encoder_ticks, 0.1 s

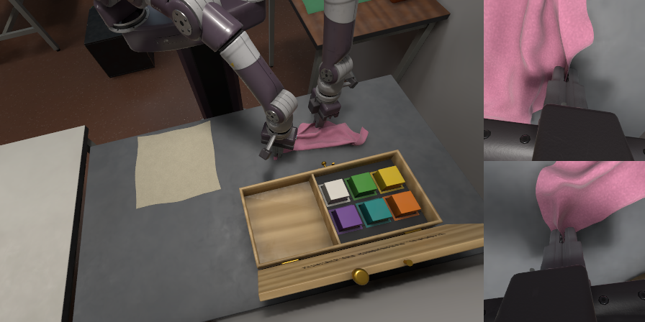R joints -41 79 9 47 1 45 -109, 460 160 793, 0 1 -100, 50 86 0, 4. L joints 23 39 51 78 7 12 -116, 386 321 794, 2 -2 -100, -100 -8 -2, 3. Torso joints 762. Base. Camera 826 37 1475, -47 0 -88, 20 97 -10
1582,2948,2154,2581,2055,2556,804,4,2310,2487,2631,2934,2131,2182,733,3,762,0,0,2048

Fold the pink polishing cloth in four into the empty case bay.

1582,2952,2154,2579,2053,2558,805,6,2309,2493,2628,2934,2111,2179,753,4,761,0,0,2048
